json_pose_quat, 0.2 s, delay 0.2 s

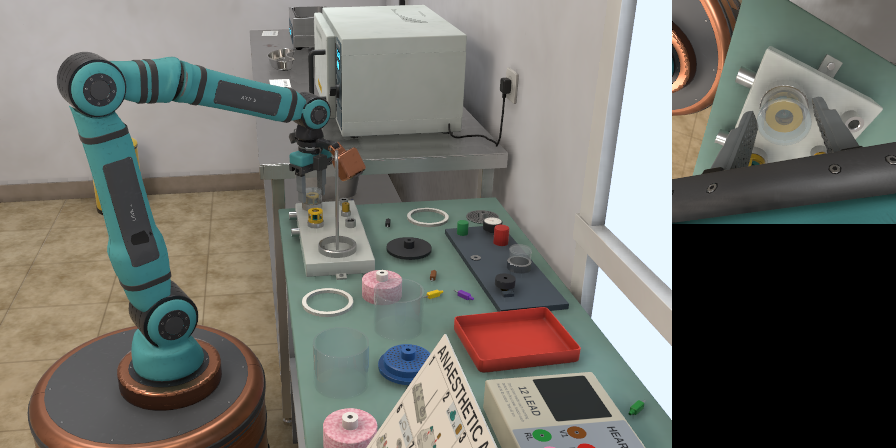R 397 273 78, 0 0 -100, 61 79 0, 59. Base. Camera 685 -1605 849, -11 90 -41, 99 11 -1
{"arm": {"position": [0.397, 0.273, 0.078], "rotation": [0.000, 0.323, 0.946, -0.002], "gripper": 0.059}, "base": [0.000, 0.000, 0.000]}

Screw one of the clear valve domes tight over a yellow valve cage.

{"arm": {"rotation": [0.000, -0.156, 0.988, -0.001]}}
